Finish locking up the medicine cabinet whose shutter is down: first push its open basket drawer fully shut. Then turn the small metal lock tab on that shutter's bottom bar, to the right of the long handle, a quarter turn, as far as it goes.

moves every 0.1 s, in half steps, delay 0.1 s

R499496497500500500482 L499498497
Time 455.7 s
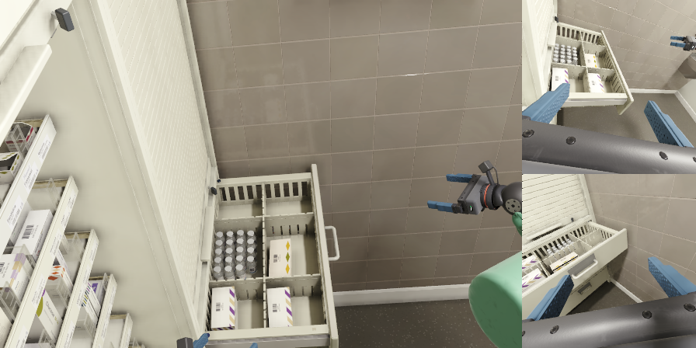C541 R599776534427535558561495579110e695835419 L460768418536539585593486466110e488844308

R495504502
R487518512499498497463
R476534526496494494500
R463550537494492490470
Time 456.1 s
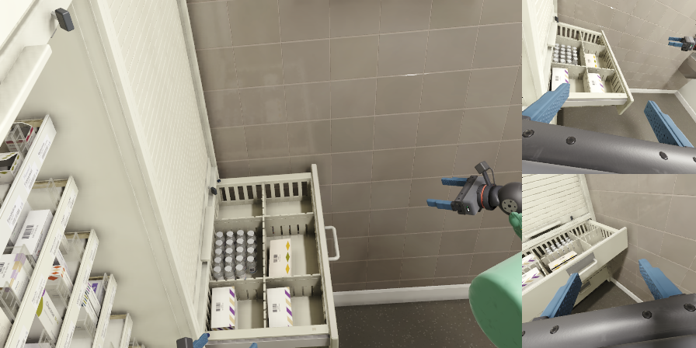C541 R596780537426537556559495581073e694835422 L460768418536539585593486467110e488844308

R455562544492492489500
R449568548493490487482
R449568548493490487500
R446570549491490487482
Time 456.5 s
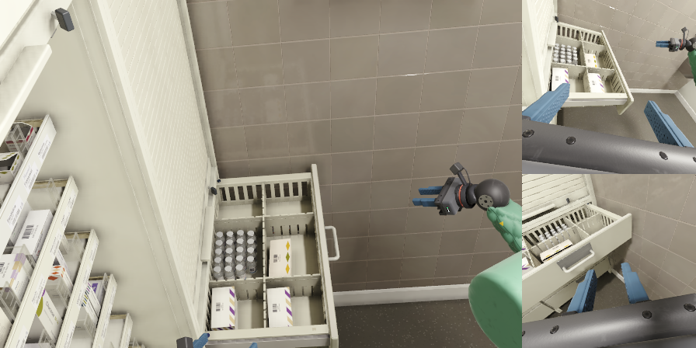C541 R586795548426546549553495585037e692833434 L460768419536539585593486466110e488844308

R442568547491492487500
R441566546493492487481
R439564545493490487500e461494568
R436564546492490489500e454494569
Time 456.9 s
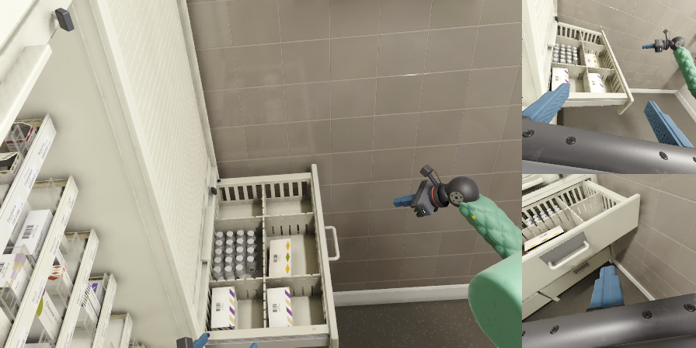C541 R573811559428556541546495589000e686831448 L460768419536539585593486467110e488844308

R433560542492490489500e449492568
R432558542493490487500e447490569
R427554537491490487500e438490569
R421552536491490487500e429492569
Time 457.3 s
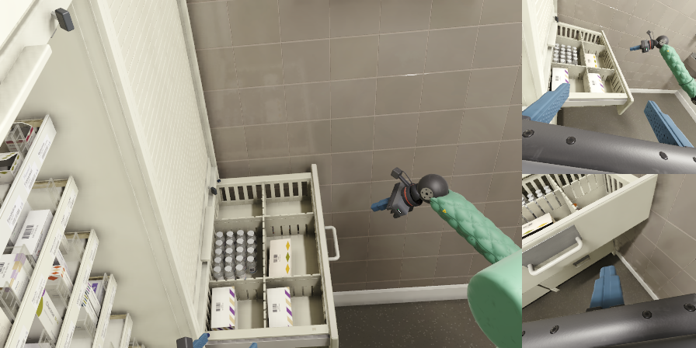C541 R557825568431565531539497592000e675829462 L460768419536539585593486467110e488844308

R418546532493490487500e424492565
R417540527493492487500e420490560
R416528520494492490500e416490554
R421520514496494491500e421492545
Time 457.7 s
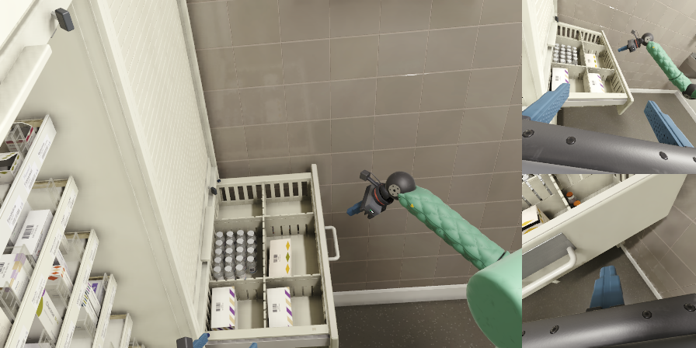C541 R539835575435573522532499595000e659827474 L460768419536539585593486467110e488844308

R432510506496496494500e432496533
R441502501
R446498500 L502496496
R450496497
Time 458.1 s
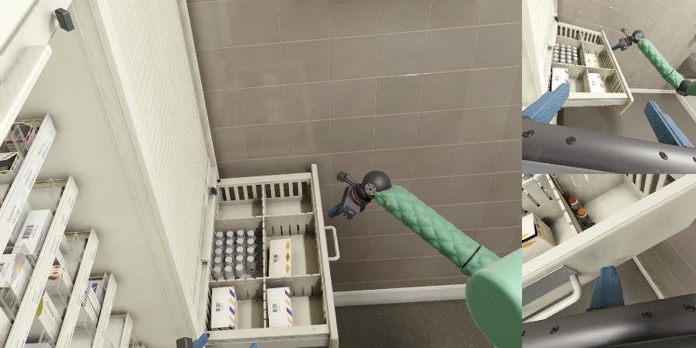C541 R525837576437575520530500595000e647827479 L460768419536539585593486467110e488844308

R443496498501500503500
R427496499
R411496498503500504500e417502509
R403496497e410500506
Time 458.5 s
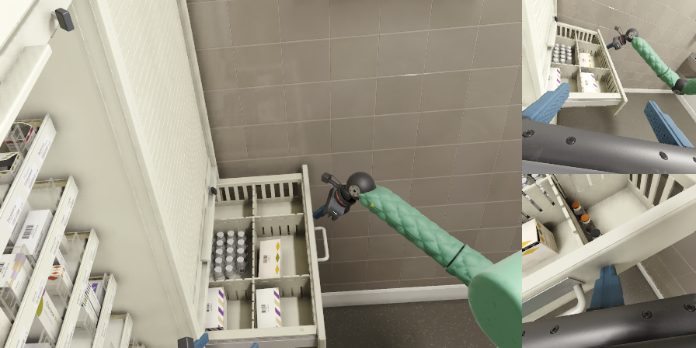C541 R511837576436574520530500595000e635827481 L460768418536539585593486467110e488844308

R400496498502500505500e409496507
R398496497e409492507 L502498496
R401496497502500505500
R401496497
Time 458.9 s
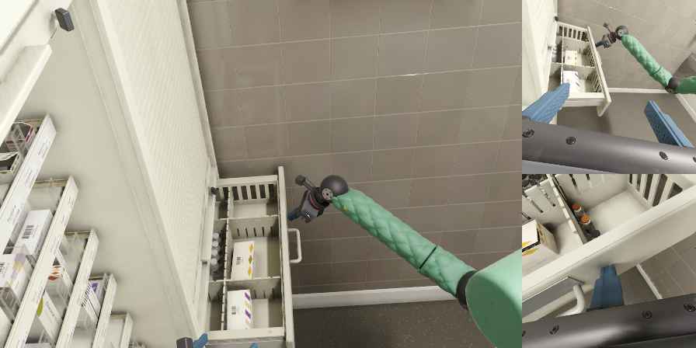C541 R489837576434572521530500595000e618825482 L460768418536539585593486466110e489844308

R403494497500500504500
R401494497502500505500
R401494497502500505500e408480500
R401494497502500505500e403476500
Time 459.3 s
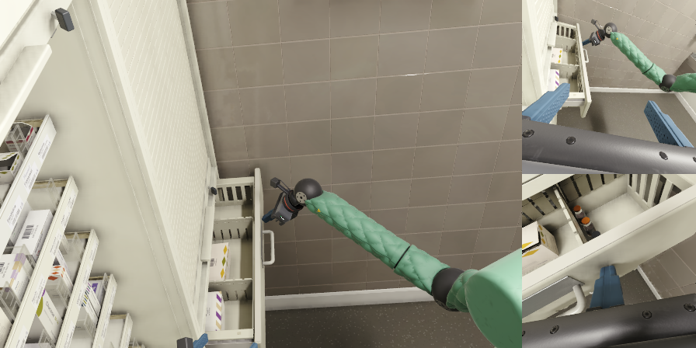C541 R468837576432570522530500595000e600822484 L460768418536539585593486467110e489844308

R405494497e410470501
R410494497500500504500e413466503
R426494496500500504500e428468501
R445494497
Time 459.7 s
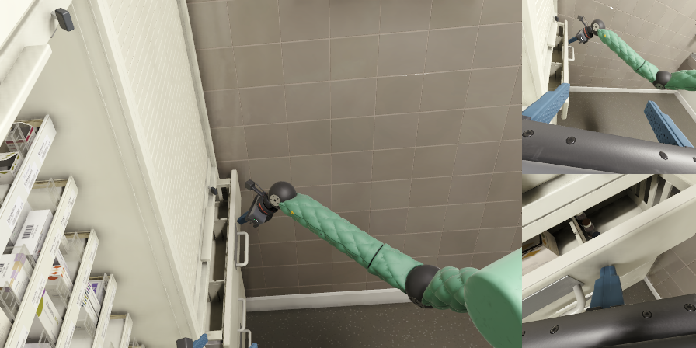C541 R449837576431569522531500595000e584816484 L460769418536539585593486466110e488844308

R463494497
R471494496
R472496497
R472496497
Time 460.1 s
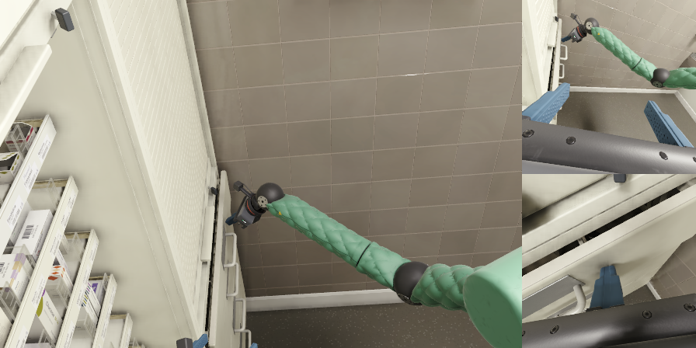C541 R441837576431568522531500595000e578813484 L460768418536539585593486467110e489844308

R481496497
R487496498
R489496499501500503500
L498498499
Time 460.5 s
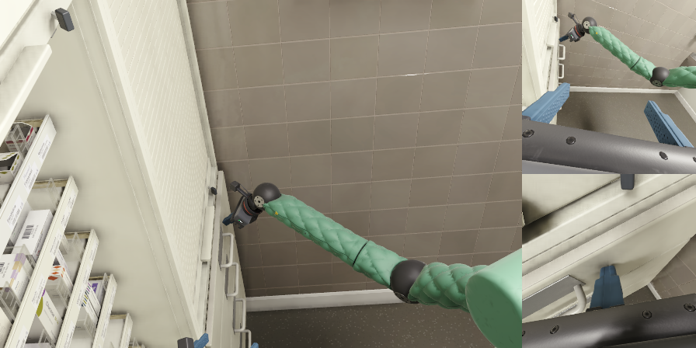C541 R441837575431569522530500595000e576812484 L460768418536539585593486466110e489844308

R487496498 L499498497
R498492499 L501498498
R516484499
R530462502
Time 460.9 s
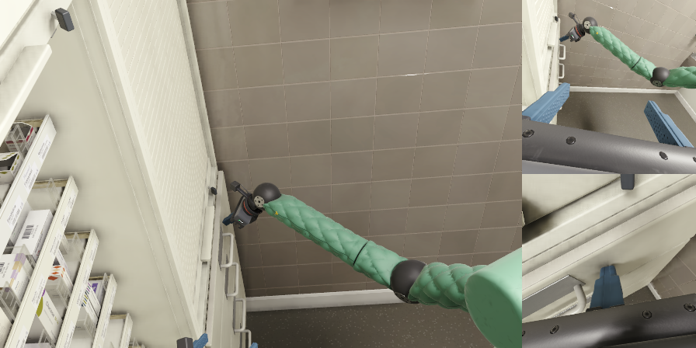C541 R441836575431568522530500595000e578812484 L459769419536539585593486467110e489844308

R540440505501502503500e519502507 L503496495
R526422506502504505500e500492509
R503414511502504505500e484478514 L504496500
R484420514502504505500e466466519
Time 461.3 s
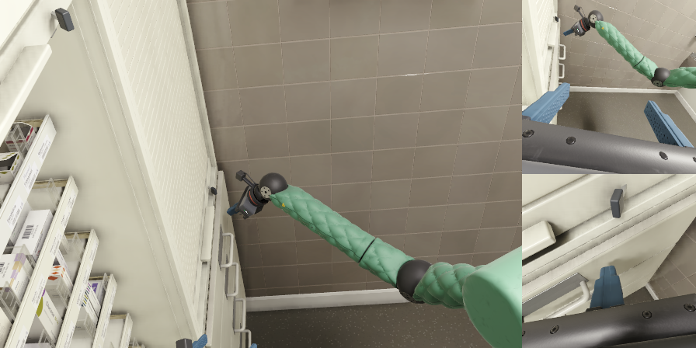C541 R445820577429566524532500595000e581812486 L460768418536539585593486466110e489844308

R471444512e459464515
R459462510
R457480510
R464490513
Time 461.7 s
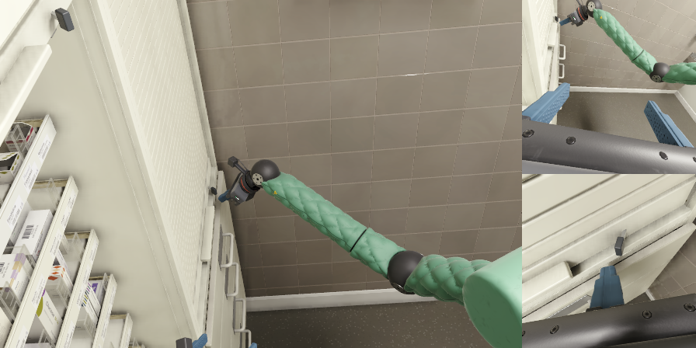C541 R437812580429565525533500594000e573805489 L459768418536539585593486466110e488844308

R480496517
R494496521
R506496523 L504498500
R518496531502502501500
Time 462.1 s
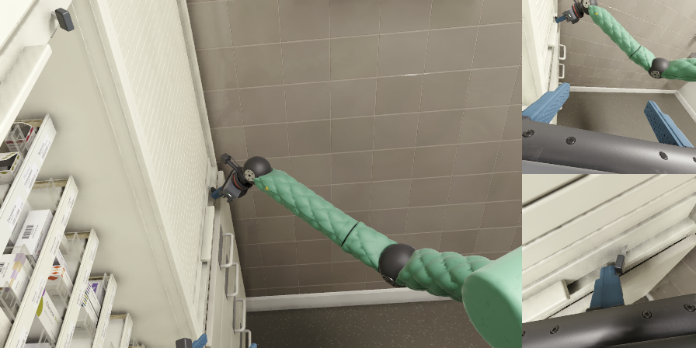C541 R434812583429566524533500595000e570801491 L460768418536539585593486467110e489844308

R524496541
R526496554
R517498554e478464516
R506498541 L503496499
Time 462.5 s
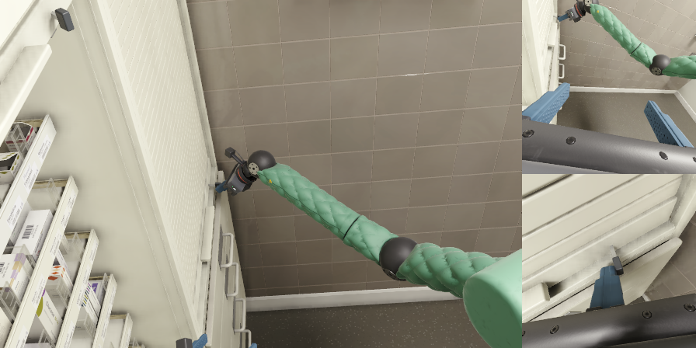C541 R438813593429565526534500594000e570797494 L460769419537539585593486466110e488844308

R496494534 L502496492
R493492528
R489492526
R489496521
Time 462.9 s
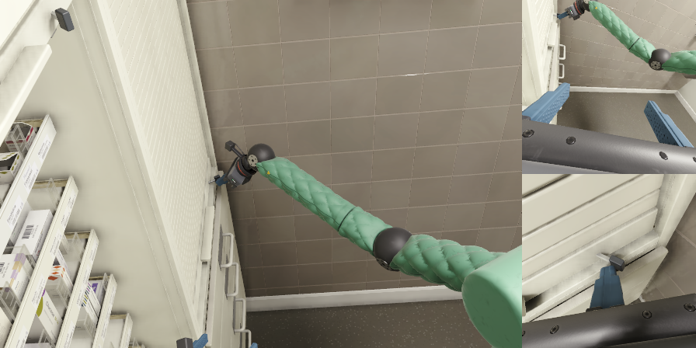C541 R436812600429565526534500594000e565790497 L460768418536539585593486467110e489844308

R489496517
R493498510
hold
R497496505
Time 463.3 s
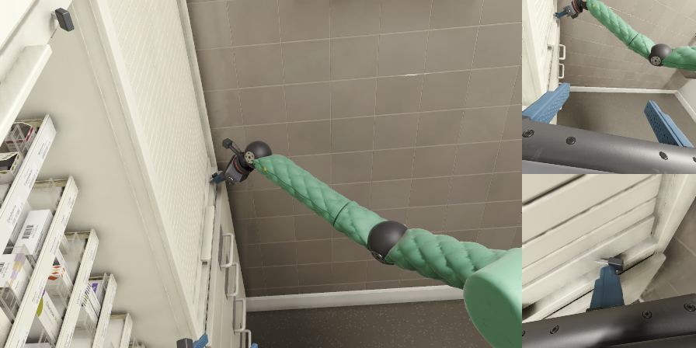C541 R435812602429565525534500594000e563786498 L460768418536539585593486466110e489844308

hold
hold
R506492501501500503500
R521486495503500504537
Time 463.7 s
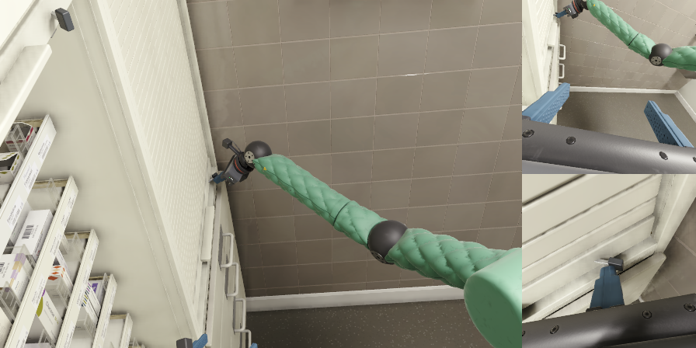C541 R435812601429565525533500594000e564786498 L460769418536539585593486466110e489844308

R543478486502502505500
R565468475504502506540e550556490
R578464466503500508540e561562486
R581462465503500508540e565556486 L504496497
